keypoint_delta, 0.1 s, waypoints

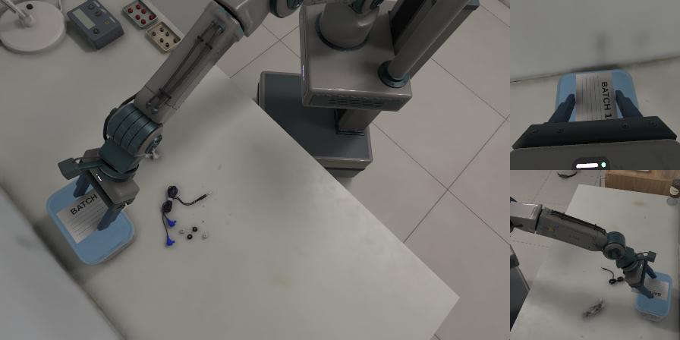R -261 686 148, -51 75 -43, -65 0 76, 75. Camera 799, 9 94 33, 100 -9 0

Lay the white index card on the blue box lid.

R485513488496498502502499496
